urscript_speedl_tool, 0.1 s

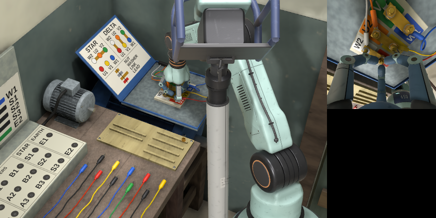R 65 1315 1509, -1 100 1, 93 1 -36, 15, tips 0 -16 133, 13 7 132, -13 8 133. Base. Camera 1344, 1 67 74, 100 -2 0

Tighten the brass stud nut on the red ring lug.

speedl(in_tool([0.000, 0.000, 0.000, 0.02, -0.03, -1.96]), a=5)
rq_move(228)
set_thumb([0.000, 0.000, 0.000])
set_index([0.000, 0.000, 0.000])
set_middle([0.000, 0.000, 0.000])
set_base([0.000, 0.000, 0.00])
